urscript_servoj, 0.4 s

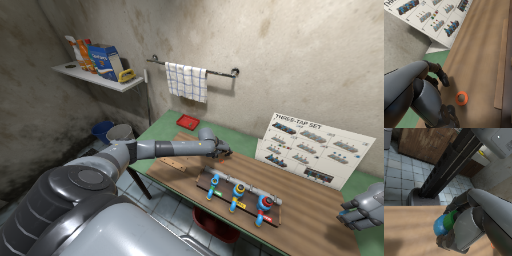R joints 66 85 -77 97 129 -91 -120, 453 -362 211, 2 1 -100, -77 64 -1, 36, tips 17 20 124, 26 73 125, 6 72 124, -14 43 56. L joints 34 44 -57 96 44 -43 14, 583 98 53, 0 0 -100, -74 67 0, 23, tips 18 -19 108, 26 -73 109, 6 -44 75, -13 -40 67. Torso joints 743. Base. Camera 122 39 702, 63 35 -69, 48 -88 0
servoj([1.1591, 1.4852, -1.3446, 1.6863, 2.2455, -1.5824, -2.0953]) # right
rq_move(160) # right
set_thumb([0.017, 0.020, 0.124]) # right
set_index([0.026, 0.073, 0.125]) # right
set_middle([0.006, 0.072, 0.124]) # right
set_ring([-0.014, 0.043, 0.056]) # right
servoj([0.5859, 0.7741, -0.9985, 1.6744, 0.7714, -0.7541, 0.2437]) # left
rq_move(195) # left
set_thumb([0.018, -0.019, 0.108]) # left
set_index([0.026, -0.073, 0.109]) # left
set_middle([0.006, -0.044, 0.075]) # left
set_ring([-0.013, -0.040, 0.067]) # left
set_torso([0.743])
set_base([0.000, 0.000, 0.0000])

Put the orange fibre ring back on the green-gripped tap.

rq_move(199) # right
set_thumb([0.019, 0.039, 0.120]) # right
set_index([0.025, 0.061, 0.122]) # right
set_middle([0.006, 0.064, 0.122]) # right
set_ring([-0.013, 0.043, 0.056]) # right
servoj([0.5683, 0.7229, -1.0198, 1.6119, 0.7263, -0.7156, 0.2454]) # left
rq_move(194) # left
set_index([0.027, -0.074, 0.108]) # left
set_middle([0.006, -0.044, 0.074]) # left
set_ring([-0.013, -0.040, 0.066]) # left
set_base([0.000, 0.000, 0.0001])
